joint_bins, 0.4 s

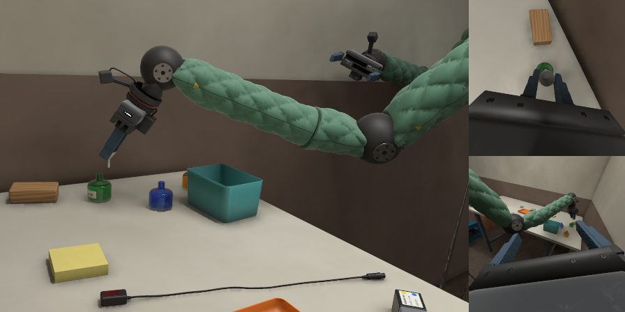R joints 2 58 -28 139 105 -21 106, 505 -116 306, 33 94 -7, 89 -28 36, 110. L joints 38 -8 27 77 -15 -79 165, 988 391 109, 50 8 -86, 16 -99 1, 29. Torso joints 818. Camera 550 1240 352, 19 -95 -24, -97 -22 8

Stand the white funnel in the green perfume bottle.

128 128 128 128 128 128 128 255 134 131 131 114 130 134 129 61 128
